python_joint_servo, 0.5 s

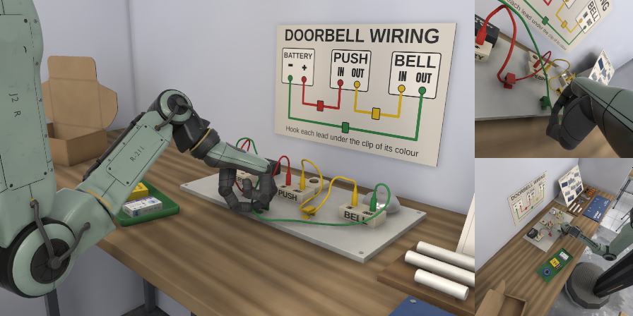R joints -13 -6 126 -39 -91 41, 500 -36 24, 6 -18 -98, 75 -64 17, 0, tips 23 46 129, 25 64 130, 8 53 77, -14 51 68. Torso joints 641. Camera -110 -547 377, 71 65 -29, 67 -74 0
arm.servo_j([-0.230, -0.108, 2.192, -0.684, -1.589, 0.717])
arm.gripper.move(0.000)
arm.move_thumb(0.023, 0.046, 0.129)
arm.move_index(0.025, 0.064, 0.130)
arm.move_middle(0.008, 0.053, 0.077)
arm.move_ring(-0.014, 0.051, 0.068)
torso.move(0.641)

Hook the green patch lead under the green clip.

arm.servo_j([-0.046, -0.115, 2.274, -0.255, -1.508, 0.324])
arm.move_thumb(0.023, 0.053, 0.126)
arm.move_index(0.026, 0.058, 0.128)
arm.move_middle(0.008, 0.054, 0.076)
arm.move_ring(-0.014, 0.052, 0.067)
